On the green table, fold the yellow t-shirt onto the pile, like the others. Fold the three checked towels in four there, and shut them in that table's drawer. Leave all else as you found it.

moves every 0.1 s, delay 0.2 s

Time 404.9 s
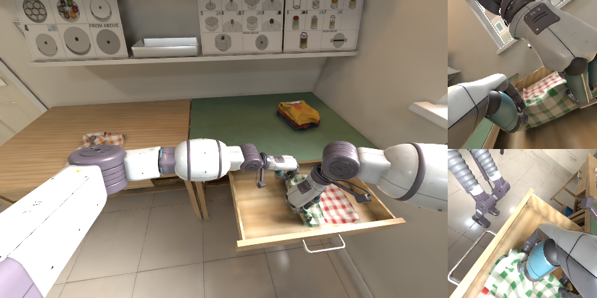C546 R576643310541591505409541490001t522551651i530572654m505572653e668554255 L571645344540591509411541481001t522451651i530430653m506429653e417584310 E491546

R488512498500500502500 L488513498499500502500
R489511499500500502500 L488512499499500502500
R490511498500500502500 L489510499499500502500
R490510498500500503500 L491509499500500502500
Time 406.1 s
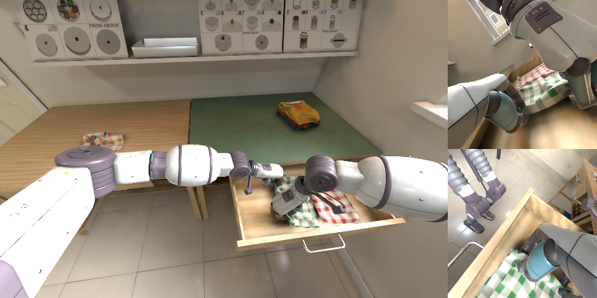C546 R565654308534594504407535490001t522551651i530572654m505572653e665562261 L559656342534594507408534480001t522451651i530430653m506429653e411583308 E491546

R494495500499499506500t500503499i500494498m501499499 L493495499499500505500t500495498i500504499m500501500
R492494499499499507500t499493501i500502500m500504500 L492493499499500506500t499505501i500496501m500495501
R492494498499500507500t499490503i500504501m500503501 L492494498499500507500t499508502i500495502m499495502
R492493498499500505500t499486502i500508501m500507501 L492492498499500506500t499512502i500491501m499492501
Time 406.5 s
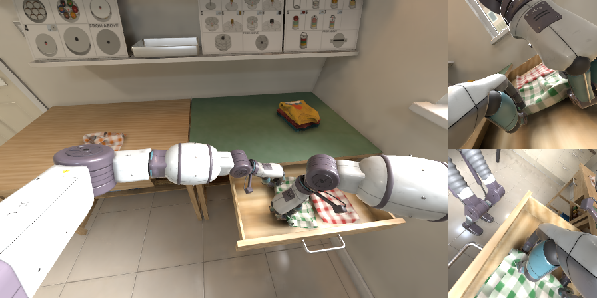C546 R563653308530595504405531489001t522551651i530572654m506572653e665561260 L558655342530595507407531480001t522451651i530430653m506429653e411581308 E491546

R492491499500500503500t500492502i500505501m500503501 L492491499499500503500t499507502i500496501m500497501
R492489499500500502500t500493500i500505500m500505500 L492489499499500502500t500506500i500495500m500496500
R492487499500500502500t500499500i500501500m500501500 L492487499499500502500t500501500i500499500m500499500
R493485499500500502500t500496500i500504500m500504500 L493485499t500504500i500496500m500496500e494483503
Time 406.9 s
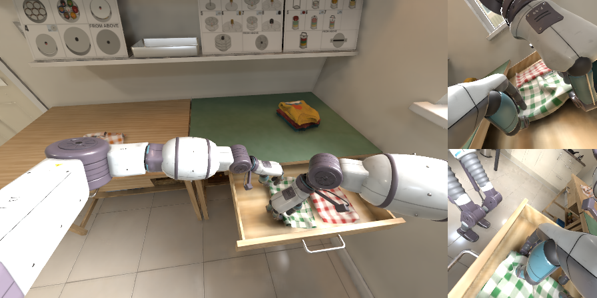C546 R559650307523597503403523489019t521538653i530578654m506578654e665560260 L554652342523597506405523479018t521461653i530423654m506422654e409576310 E491546

R493484499t500499500i500502500m500501500 L493484498499500501500t500501500i500499500m500499500e494483503
R493484499499500501500t500495500i500505500m500504500 L492483499t500504500i500496500m500496500e494485502
R492485499499500501500t500498500i500501500m500501500 L492484499500500502500t500501500i500499500m500499500e493487501
R492484499500500501500t500495500i500504500m500505500 L493483499t500505500i500496500m500496500e494487501
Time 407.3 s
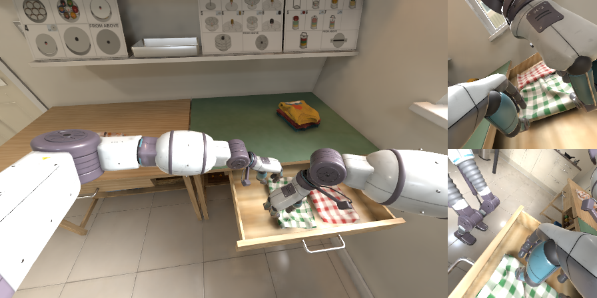C546 R556644307521598503403521489026t521535653i530581654m506581654e666559260 L551646341521598505405521479024t521464653i530420655m506419654e407570311 E491546

R493484498500500501500t500498500i500501500m500502500 L493483498499501501500t500502500i500499500m500499500e494487500
R494485499500500501500t500495500i500505500m500505500 L493482499499501501500t500505500i500496500m500496500e494487500
R494485499t500499500i500502500m500501500 L494483499t500501500i500499500m500499500e494487500
R494486499499500501500t500496500i500505500m500504500 L495486499500500501500t501504500i500496500m500496500
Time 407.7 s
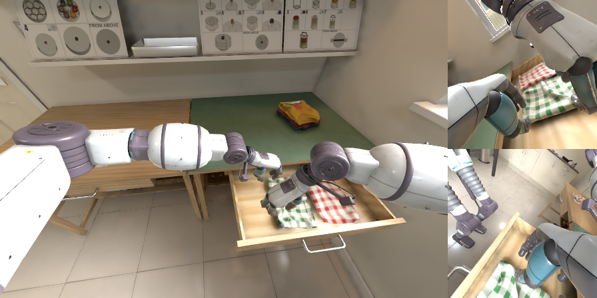C546 R552637306519598503403519489033t521531653i530585654m506585654e665558261 L547639340519598505404520479031t521468653i530417654m506416654e403565311 E491546

R495487500t500498500i500501500m500501500 L495485500t501501500i500499500m500499500
R496488500500500501500t500496500i500504500m500504500 L496486499499500501500t500504500i500495500m500496500
R496488499t500498500i500501500m500501500 L496487499t500501500i500499500m500499500
R497489499t501497500i500503500m500503500 L496488500t500504500i500496500m500496500
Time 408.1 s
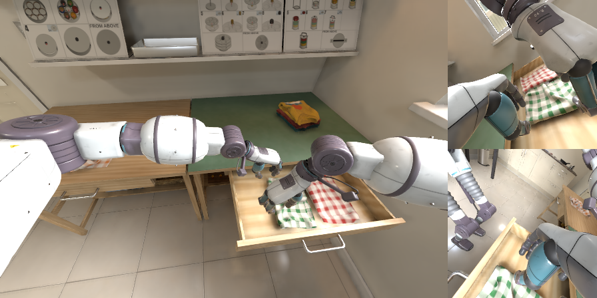C546 R550631306518598502402518488040t521528653i530589654m506588654e665558262 L545632340518598505404518480037t521471653i530414655m506413654e401560311 E491546

R497491500 L497488500t500504500i500497500m500497500
R497491500 L497489500m500497500
R497492500t500499500 L498490499t500502500
R499495499 L499494499
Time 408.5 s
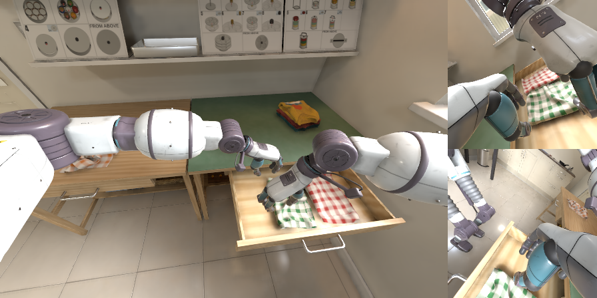C546 R548626306517598502402517489045t521525653i530591654m506591654e665557263 L543626340517598504404518479043t521474653i530410655m506410655e399556310 E491546

hold
R500500500
hold
R501500502500501500500t500501500i500499500m500499500 L499500501500499500500t500501500i500499500m500499500
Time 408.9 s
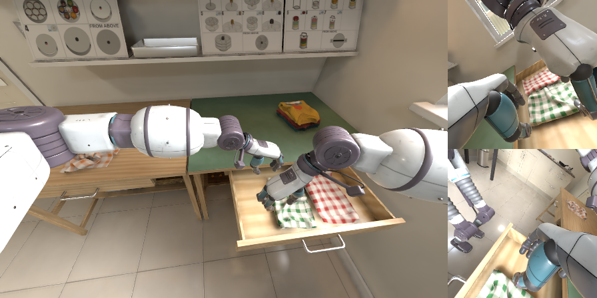C546 R548624305517598502402517488047t522525653i530592654m506592654e665557263 L542623340517598504404518479047t521476653i530409655m506409655e398555310 E491546

R507500505500502501500t500504500i500498500 L498495504500496499500
R514501509499503502500t500501500i500499500 L497489507501492498500i500499500m500498500e494499497
R518502511499503503500t500501500i500499500 L496487508501490497500t500501500i500499500e492500496
R518503511500503503500t500505499i500496499m500498499 L495486508501490497500t500502500i500499500
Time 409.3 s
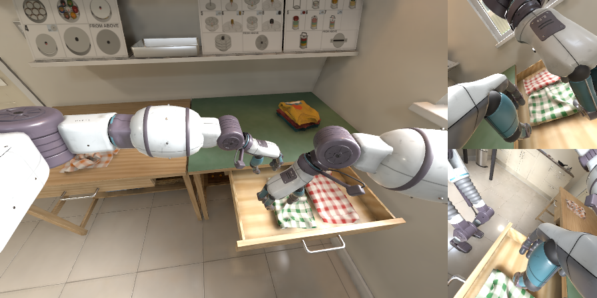C546 R549624306517599502402517490045t522525653i530591654m506591654e665556262 L542623340518598504404518477048t521476653i530408655m506408655e398555310 E491546

R518503512500504503500t500502500i500497500m500497500 L493487509501490497500i500499500m500499500
R518503513500504502500t500502500i500499500m500499500 L491487509501489497500i500499500
R518504512500504502500t500506499i500497500m500498500 L489487510502489497500t500502500i500498500m500498500
R518505512500504503500t500501500i500499500m500499500 L488488511502489498500
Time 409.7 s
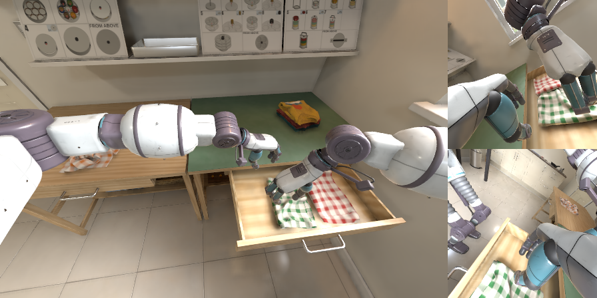C546 R556624311512599500401512495039t522529653i530588654m506589654e668551256 L540617344521597509410522463050t521477653i530407655m506407655e393556308 E491546

R518505513500504503500t500502500i500496500m500496500 L488490511502489498500i500498500m500498500
R518505513500504502500t500498500i500501500m500500501 L486491512502488497500
R516506513500504502500t500504500i500497500m500499500 L482494513502488498500t501502500i500498500m500498500
R515507514500504502500t500500501i500499500m500498500 L479495514502489498500i500499500m500499500
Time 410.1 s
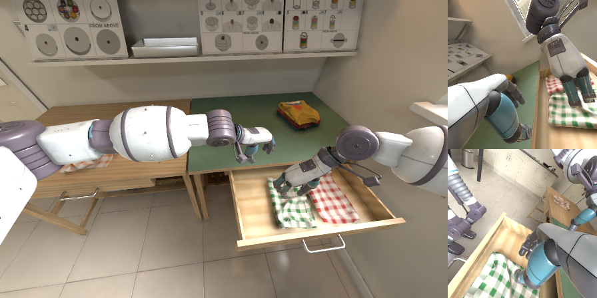C546 R564626317508600500400508501035t522532652i530586654m506587654e670547251 L535611349523596514418527449054t521479653i530405655m506405655e389561304 E491546

R516509514500504502500t500502501i500496500m500495500 L474496515502489498500t500503500i500498500m500498500e485504488
R516510514500504503500t499502500i500496500 L469496515502489499500t500501500m500499500e481502486
R516511515501504503500t500504500m500495500 L463495516502489499500t500503500i500497500m500498500e478503482
R515512515501504502500t500504500i500496500m500495500 L459497516501489499500t500501500i500499500e477504480
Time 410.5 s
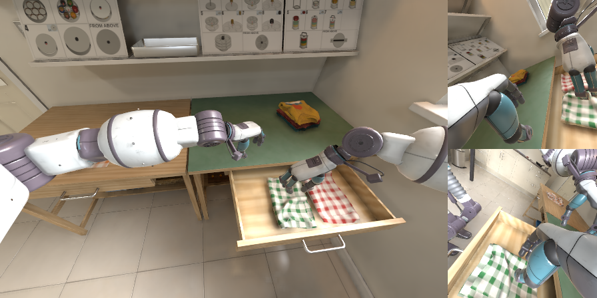C546 R571629323505600499400505507031t522532653i530584654m506585654e671545248 L526609356523595521430531436057t522481653i530403655m505403655e383565299 E491546

R513513514500504501500t500503500i500496500 L455497516502490499500t500503500i500497500m500497500e474502477
R512514513500503502500t500504500m500496500 L453498516502490499500t500501500i500499500m500499500e474500476
R511514512501503502500t500502500i500499500m500499500 L452498516502489499500t500503500i500497500m500498500e475499476
R510514510501503501500t500506498i500497499m500498499 L453499515501489499500t500501500i500499500
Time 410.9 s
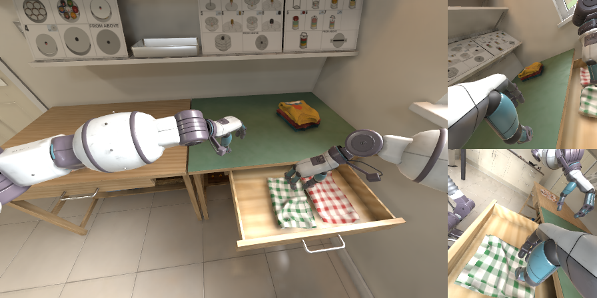C546 R577634328501600499401501512023t522536653i530579654m506579654e671545248 L511607362521594526440533427061t521483653i530401655m505401655e372567290 E491546

R507513508t500501500i500498500m500499500 L455499514501490500500t500503500i500498500m500498500
R505512506500501501500t500502500i500499500m500499500 L457498514502490500500t500501500
R504513504t500506499i500497499m500498499 L460500513502490500500t500502500i500498500m500498500e485500481
R503512503t500500501i500500501m500499500 L462501512502490500500e487499483
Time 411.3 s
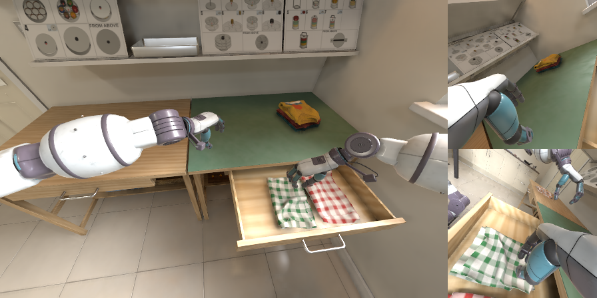C546 R582640334499600500401499517014t522541652i530576654m506576654e671547249 L487606370518593532454536419065t521485653i530399655m505399655e362566280 E491546

R502510502501500501500t500502500i500498500m500499500 L464500511501491500500t500502500i500498500m500498500e488500484
R502510502t500496501i500502501m500501501 L466500509501491500500i500499500e489501485
R502510502i500501500 L468500509502491500500t500502500i500498500e490500486
R501509501 L470500508502492500500i500499500
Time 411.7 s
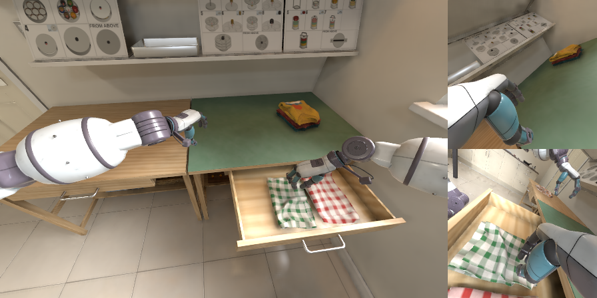C546 R583646335497600500402497517012t522542653i530575654m506575654e670549250 L470606375514592536466538414069t521487653i530397655m505397655e356567272 E491546

R501509501t500499500 L471500508501492500500i500499500m500499500
R501509501 L473500507501493500500t500501500i500499500
R501508501 L474500507501493500500
R500507500500500501500 L475500506501493500500t500501500m500499500
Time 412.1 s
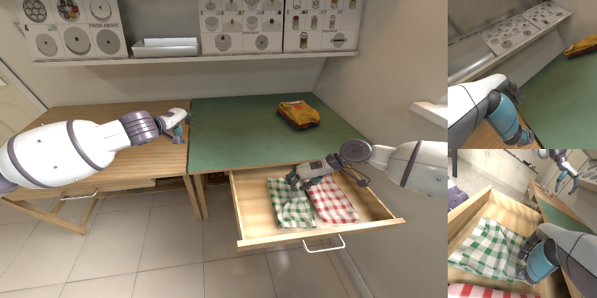C546 R584650336497600500402497517015t522540653i530576654m506576654e670551251 L457606379509591539478540411072t521488653i530396655m505396655e352567266 E491546

R500507500 L476501506501494500500e495498492
R500507500 L478500505501494500500e495496493
L486500503
hold
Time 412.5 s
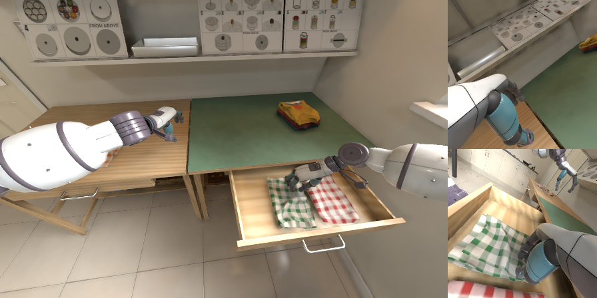C546 R584653336496600500402496517015t522540653i530576655m506576654e670552251 L445606382506591541487542410073t521489653i530395655m505395655e349567262 E491546

L500500500
hold
hold
hold
hold
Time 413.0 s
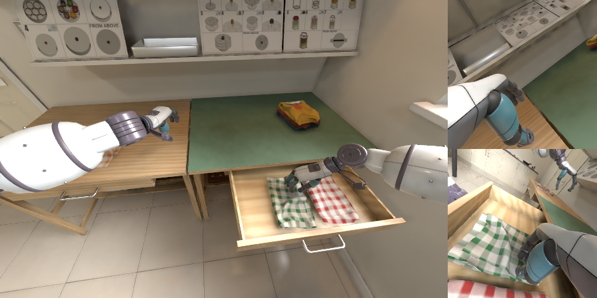C546 R584654336496600500402496517015t522540653i530576655m506576654e669553252 L442606383505591542489542410073t521489653i530395655m505395655e348566260 E491546

R500501500
hold
R500501500
R500501500
hold
R500501500
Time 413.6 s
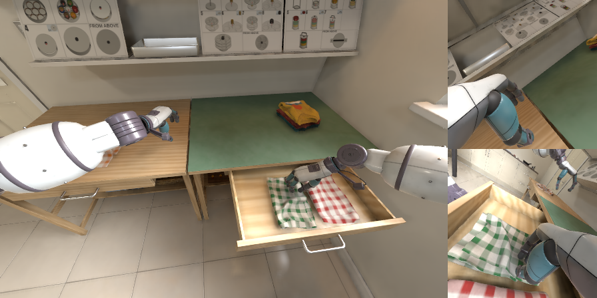C546 R584654336496600500402496517015t522540653i530576655m506576654e669553252 L442606383505591542489542410073t521489653i530395655m505395655e348566260 E491546

R500501501
R498501503
R497501504
R497501505
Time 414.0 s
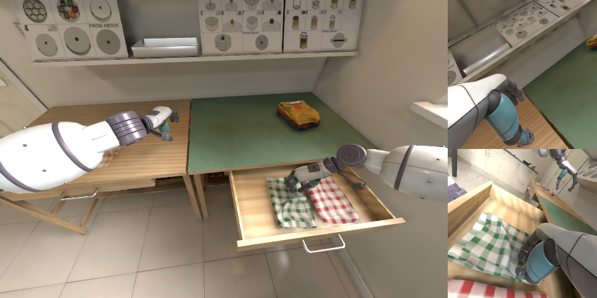C546 R584655336496600500402496517015t522540653i530576654m506576654e669553252 L442606383505591542489542410073t521489653i530395655m505395655e348566260 E491546

R498501505
R497501505
R497501504
R497501504
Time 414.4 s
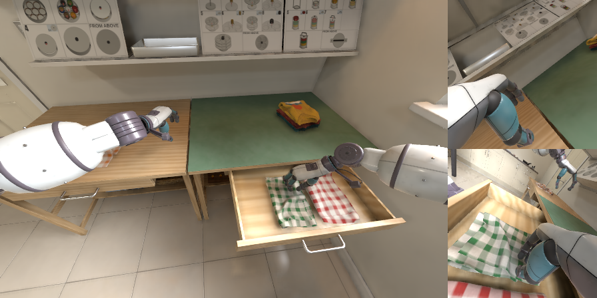C546 R583655338496600500402496517015t522540653i530576654m506576654e669555253 L442606383505591542489542410073t521489653i530395655m505395655e348566260 E491546

R497501505
R497501505t499501500
R498501505
R498501505
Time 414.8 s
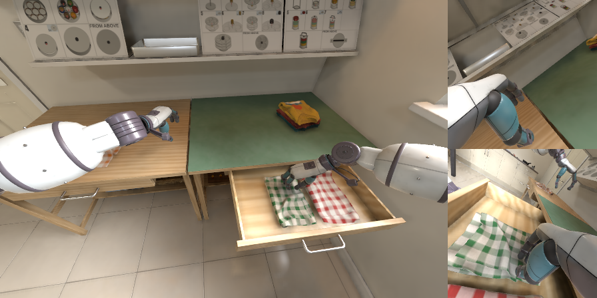C546 R581655340496600500402496517015t522540653i530576654m506576654e668557255 L442606383505591542489542410073t521489653i530395655m505395655e348566260 E491546

R497501505
R497500505
R498500504
R499501502
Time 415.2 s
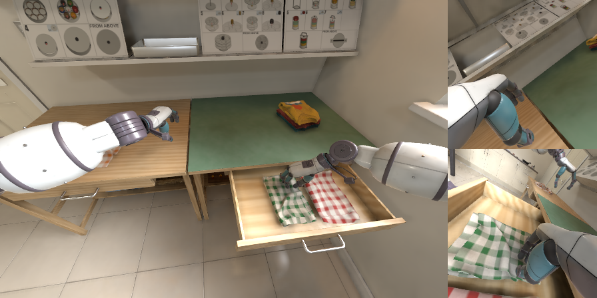C546 R580655342496600500402496517015t521541653i530576654m506576655e667558256 L442606383505591542489542410073t521489653i530395655m505395655e348566260 E491546

hold
hold
R500491500t500499500i500501500m500501500
R500481499501501501500t500497500i500502500m500502500
R500476499501502502500
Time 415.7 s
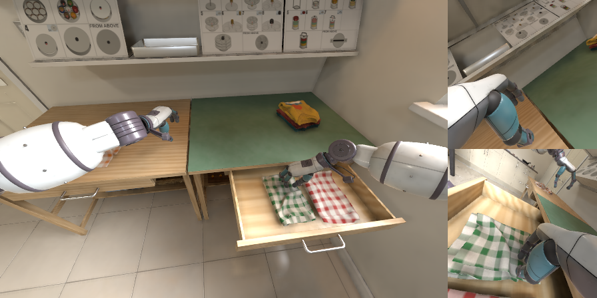C546 R580655343496600500402496517015t521541653i530576654m506576655e667559257 L442606383505591542489542410073t521489653i530395655m505395655e348566260 E491546

R500476498501502502500
R500474499501503503500t500498500i500502500m500502500
R500472500500504504500
R498470499500505505500t500496500i500504500m500504500
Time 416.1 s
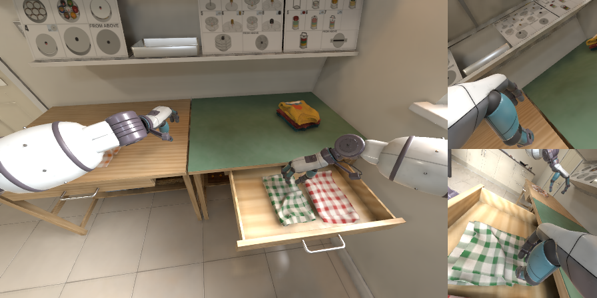C546 R580646342494600502402494519019t521538653i530578654m506578655e669554254 L442606383505591542489542410073t521489653i530395655m505395655e348566260 E491546

R498468499501506505500t500499500i500502500m500502500
R497468498502507506500t501496500i500504500m500504500
R496470498502507506500t501499500i500501500m500501500
R494473498502508506500t500495500i500504500m500504500
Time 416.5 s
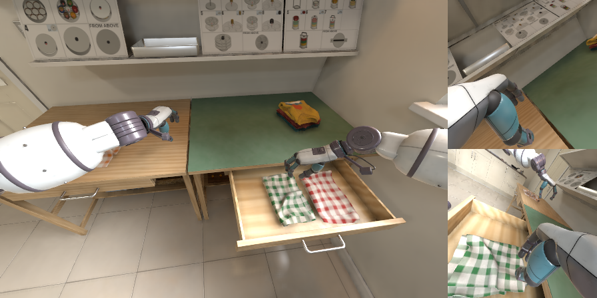C546 R579633342488599504404488527025t521535653i530581654m506581655e671547249 L442606383505591542489542410073t521489653i530395655m505395655e348566260 E491546

R492477500502508506500t500499500i500501500m500501500
R487481504502509505500t500495500i500504500m500504500
R482482508502510504500t500499500i500501500m500501500
R475483514502510504500t500496500i500504500m500504500
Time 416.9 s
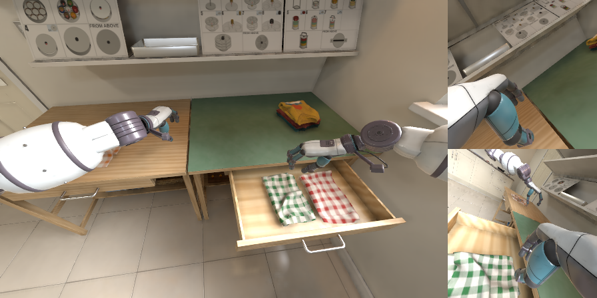C546 R576621342481598509410479537032t521532653i530584654m506584655e672539243 L442606383505591542489542410073t521489653i530395655m505395655e348566260 E491546

R469484520502510504500t500499500i500501500m500501500
R463486524502511504500t500496500i500505500m500505500
R460487527503512504500t500499500i500501500m500501500
R460489527503512503500t500496500i500504500m500504500e489528530
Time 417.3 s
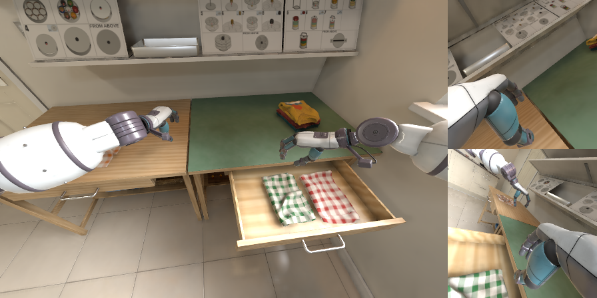C546 R566613348477596514418473550037t521529653i530587655m506587655e672542246 L442606383505591542489542410073t521489653i530395655m505395655e348566261 E491546

R460491527503511502500t500498500i500501500m500501500e486527534
R462494525504511502500t500495500i500504500m500504500
R465497523504511502500t500499500i500501500m500501500
R467498522503511502500t500496500i500504500m500504500
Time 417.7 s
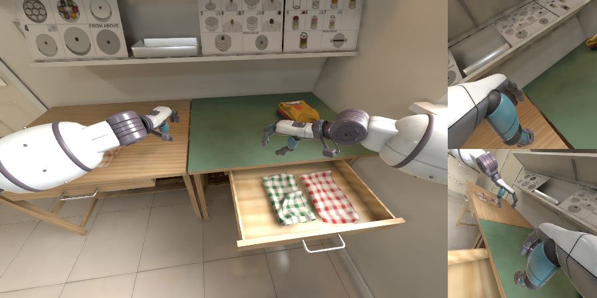C546 R548608360475595520428468562044t521526653i530590655m506590655e667554259 L442606383504591542489542410073t521489653i530395655m505395655e348566260 E491546

R468497522503510502500t500499500i500501500m500501500
R470498521503509501500t500495500i500504500m500504500
R471500520503509501500t500499500i500501500m500501500
R472500519503509501500t500496500i500504500m500504500
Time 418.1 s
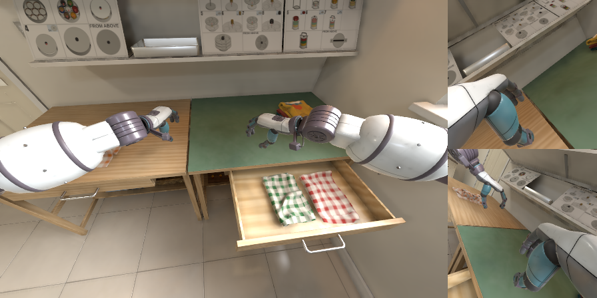C546 R535607368476593526438464570049t521524653i530593655m506593655e658568272 L442606383504591542489542410073t521489653i530395655m505395655e348566260 E491546

R473500518502508501500t501499500i500501500m500501500
R474500517502508500500t501496500i500504500m500504500
R475500517502507500500t500499500i500501500m500501500e472521523
R476500516502507500500t500496500i500504500m500504500e474518521
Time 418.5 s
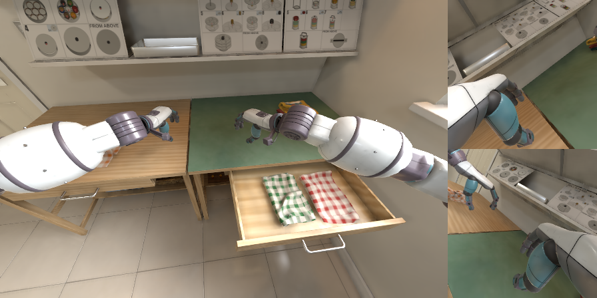C546 R521606378477592532449461577056t521520653i530596655m506596655e647581283 L442606383504591542489542410073t521489653i530395655m505395655e348566260 E491546

R478500515502506500500t500499500i500501500m500501500
R479501514501506500500t500496500i500504500m500504500
R480500514501506500500t500499500i500501500m500501500
R480500513502505500500t500495500i500504500m500504500
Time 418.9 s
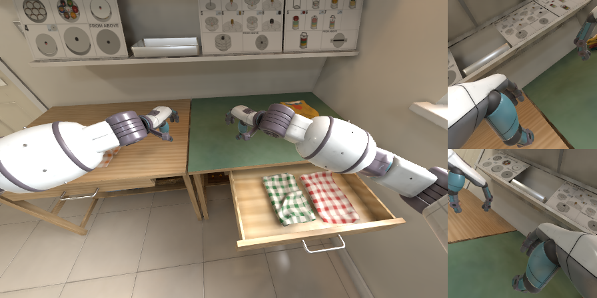C546 R511606385480591536457459580062t521517653i530599655m505599655e635589292 L442606383504591542489542410073t521489653i530395655m505395655e348566260 E491546

R481500512501505500500t500495500i500505500m500505500
R488500507t500495500
hold
hold
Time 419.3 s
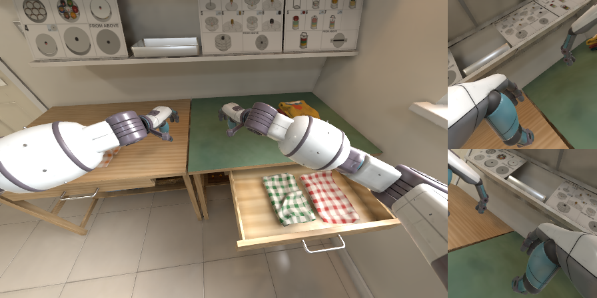C546 R502606391483591538464458583069t521514653i530603655m505603655e624595299 L442606383504591542489542410073t521489653i530395655m505395655e348566260 E491546

R501500499501500500500
hold
hold
hold
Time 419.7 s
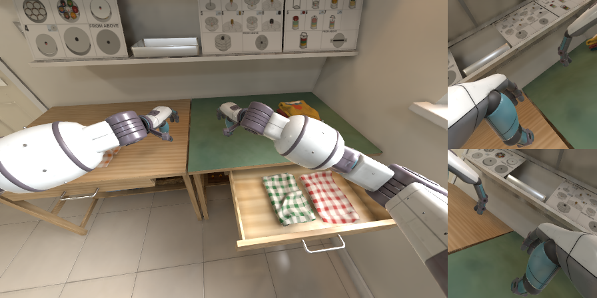C546 R501606391483591539464458583074t521511653i530605655m505606655e623595300 L442606383505591542489542410073t521489653i530395655m505395655e348566260 E491546

B500501500
B500503500
B501506500
B501509500
B502511500
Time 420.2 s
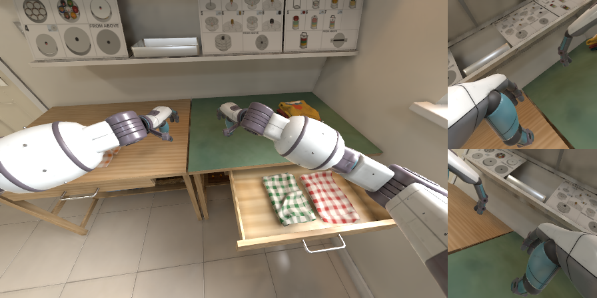C546 R501606391483590539464457583074t521511653i530605655m505606655e622596300 L442606383504591542489542410073t521489653i530395655m505395655e348566260 E491546

B502514500
B502516500
B502518500
B503520500
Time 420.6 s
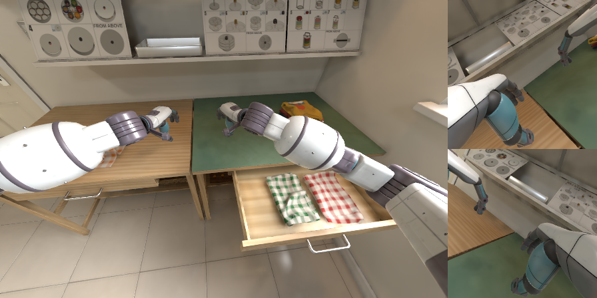C546 R501606391483590539464457583074t521511653i530605655m505606655e623596300 L442606383504591542489542410073t521489653i530395655m505395655e348566260 E491546

B503522500
B503524500
B503526500
B504528499
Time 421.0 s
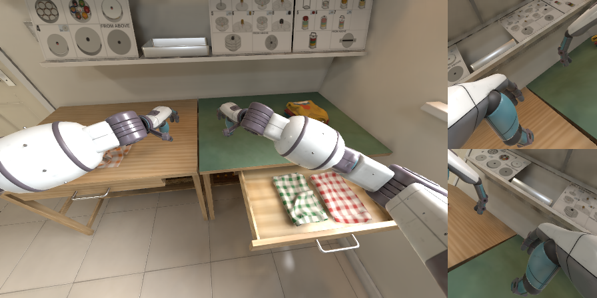C546 R501606391483590539464457583074t521511653i530605655m505606655e623596300 L442606383504591542489542410073t521489653i530395655m505395655e348566260 E491546

B504530499
B504532500
B504533500
B505534500
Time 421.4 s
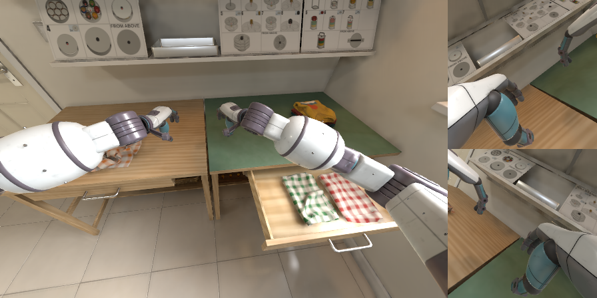C546 R501606391483590539464457583074t521511653i530605655m505606655e623596300 L442606383504591542489542410073t521489653i530395655m505395655e348566260 E491546

B505536500
B505537500
B505538500
B505538500
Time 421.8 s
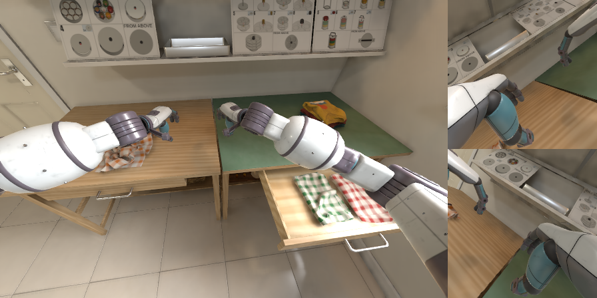C546 R501606391483590539464457583074t521511653i530605655m505606655e623596300 L442606383504591542489542410073t521489653i530395655m505395655e348566260 E491546

B505539500
B505540500
B505540500
B505540499
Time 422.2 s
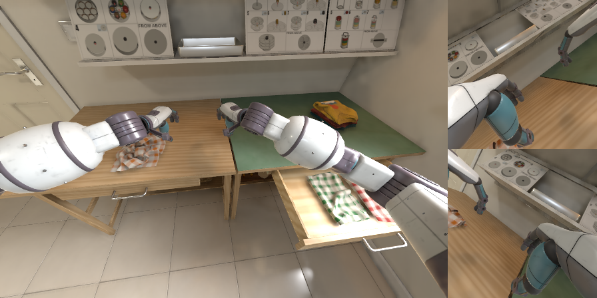C546 R501606391483590539464457583074t521511653i530605655m505606655e623596300 L442606383505591542489542410073t521489653i530395655m505395655e348566260 E491546

B505540499
B505540500
B505540500
B505540500
